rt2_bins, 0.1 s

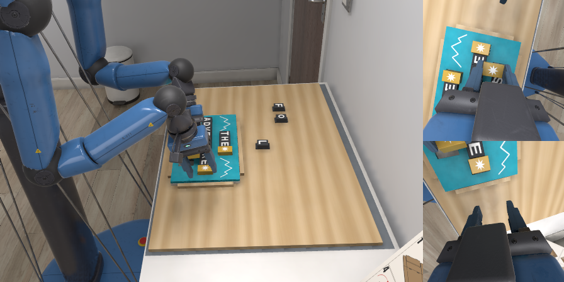R 372 -136 891, 25 7 -97, 97 -1 25, 54. L 335 -4 858, 8 -52 -85, -100 -3 -7, 43. Base. Camera 443 -947 1590, -4 80 -60, 100 1 -6

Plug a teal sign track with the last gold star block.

0 128 128 128 128 128 128 109 124 128 126 128 127 126 160 128 128 128
